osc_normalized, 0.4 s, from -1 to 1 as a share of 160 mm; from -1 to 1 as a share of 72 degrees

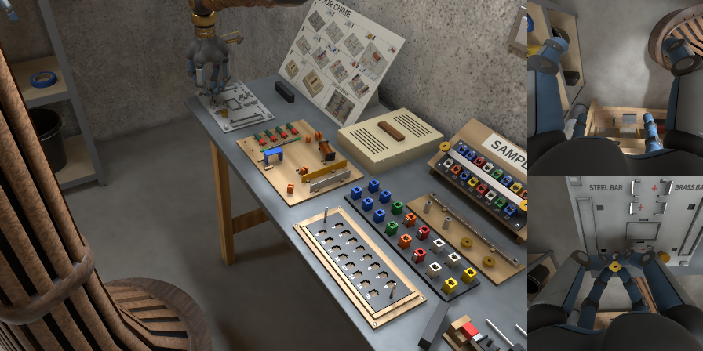R 630 75 52, -1 -1 -100, -96 -28 1, 19, tips 0 -19 179, 19 0 179, 0 20 178, -19 0 179. L 293 655 276, 0 0 -100, 39 -92 0, 195, tips 0 110 179, 110 0 179, 0 -110 179, -110 0 179. Base. Camera -300 -780 788, 61 43 -66, 57 -82 0

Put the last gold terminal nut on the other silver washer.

[0.000, -0.003, -0.011, 0.000, 0.000, 0.000, 0.96, 0.000, 0.000, 0.000, 0.000, 0.000, 0.000, 0.000, 0.000, 0.000, 0.000, 0.000, 0.000, 0.000, -0.004, 0.002, 0.000, 0.000, 0.000, -1.00, 0.000, 0.000, 0.000, 0.000, 0.000, 0.000, 0.000, 0.000, 0.000, 0.000, 0.000, 0.000, 0.000, 0.000, 0.000]
